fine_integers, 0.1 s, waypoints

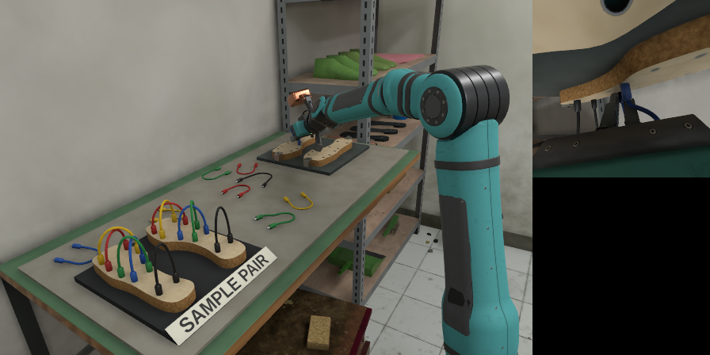R 778 -477 56, 76 -33 -57, 40 92 0, 10. Camera 47 670 490, 56 -73 -39, -81 -58 -6
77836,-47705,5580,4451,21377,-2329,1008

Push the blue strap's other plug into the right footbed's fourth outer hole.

77839,-47703,5580,4349,21339,-2319,4
